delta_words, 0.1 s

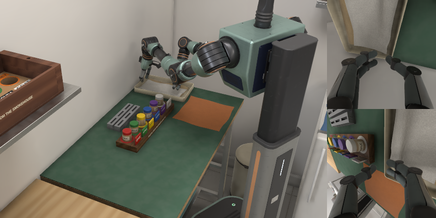R 82 1029 1840, -24 80 -55, 26 60 76, 22, tips 0 -20 145, 12 19 147, -12 19 147. L -91 1017 1911, -16 96 24, -33 18 -93, 18, tips 0 18 146, 12 -17 147, -12 -17 147. Base. Camera 1106, 1 54 84, 100 -2 0

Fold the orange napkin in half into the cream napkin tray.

R right 1 up 18 away 3 tipaway 0t500499500i500501500m500501500 L right 1 up 15 away 4 close 1t500500500i500499499m500500500 B500500500
